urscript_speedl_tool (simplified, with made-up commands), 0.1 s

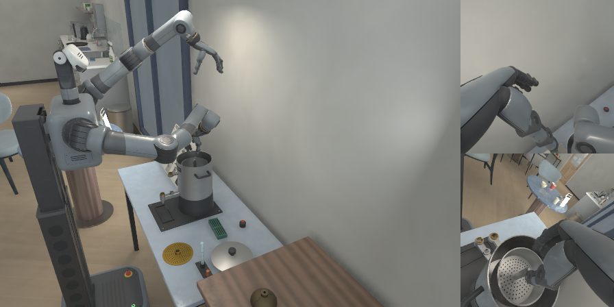R -175 743 1446, -3 100 0, -78 -3 63, 39, tips 16 19 123, 26 75 125, 6 75 124, -13 40 67. L -92 336 1441, 0 100 0, -93 0 -38, 96, tips 17 13 122, 29 -106 123, 6 -107 125, -18 -107 121. Base. Camera 1115, 1 46 89, 100 -2 0

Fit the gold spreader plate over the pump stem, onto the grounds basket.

right: speedl(in_tool([0.195, -0.107, -0.005, 0.03, 0.03, -0.41]), a=5)
right: rq_move(149)
right: set_thumb([0.000, 0.000, 0.000])
right: set_index([0.000, 0.000, 0.000])
right: set_middle([0.000, 0.000, 0.000])
right: set_ring([0.000, 0.000, 0.000])
left: speedl(in_tool([0.000, 0.000, 0.000, 0.00, 0.00, 0.00]), a=5)
left: rq_move(0)
left: set_thumb([0.000, 0.000, 0.000])
left: set_index([0.000, 0.000, 0.000])
left: set_middle([0.000, 0.000, 0.000])
left: set_ring([0.000, 0.000, 0.000])
set_base([0.000, 0.000, 0.00])
